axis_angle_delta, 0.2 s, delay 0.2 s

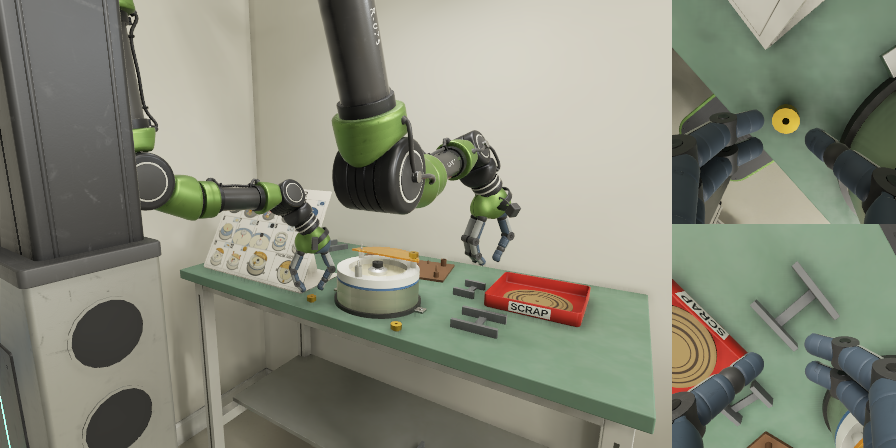R 610 -265 159, 0 -1 -100, -82 57 -1, 30, tips 0 -24 145, 12 24 147, -12 23 147. L 481 133 48, -4 3 -100, 74 -67 -5, 30, tips 0 25 146, 12 -23 146, -12 -23 147. Base. Camera -271 -496 409, 79 58 -20, 59 -81 -1

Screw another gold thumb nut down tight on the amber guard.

right position: 0.0 0.0 0.0; gripper: 3.0; thumb: 0.0 0.0 0.0; index: 0.0 0.0 0.0; middle: 0.0 0.0 0.0
left position: 0.3 0.0 -2.8; gripper: 3.1; thumb: 0.0 0.0 0.0; index: 0.0 0.0 0.0; middle: 0.0 0.0 0.0
base: 0.0 0.0 0.0
